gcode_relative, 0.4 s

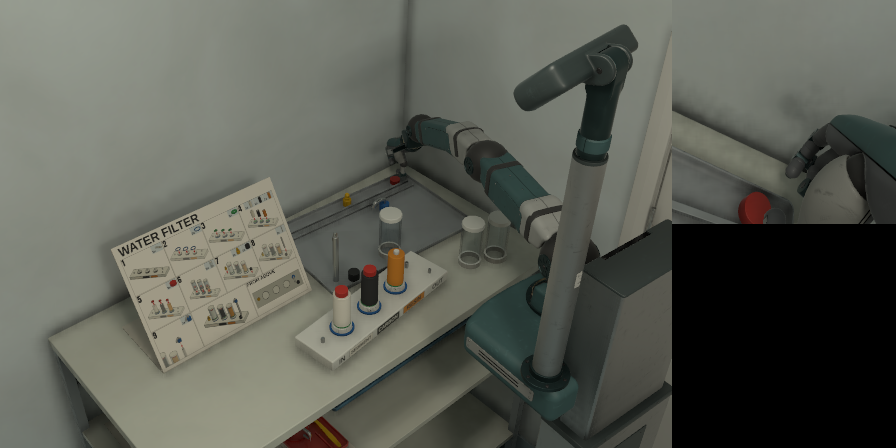R 837 -202 47, 4 -1 -100, 96 -28 4, 20, tips 16 22 106, 17 71 107, 6 44 74. Base. Camera -696 1084 1378, 65 -46 -61, -58 -81 -1

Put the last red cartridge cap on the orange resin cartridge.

G91 G1 X-0.5 Y-0.8 Z-24.0 A-0.4 B-0.4 C-0.1 S19.9
